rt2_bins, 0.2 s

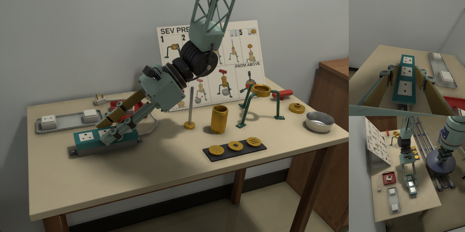R 700 556 59, 0 82 -57, 100 0 1, 57. Camera -90 677 589, 79 -33 -52, -36 -93 4

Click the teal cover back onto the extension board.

0 129 129 122 128 128 128 187
